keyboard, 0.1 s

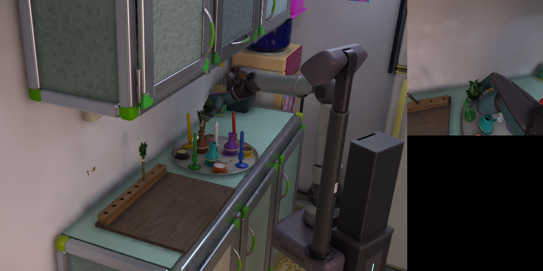R 32 748 1836, -49 81 -33, -60 -4 80, 3, tips 15 36 126, 24 53 126, 6 57 125, -10 41 60, -21 40 55. Base. Camera 976, 1 41 91, 100 -3 0

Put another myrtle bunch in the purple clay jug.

> d14 w17 e2 x3
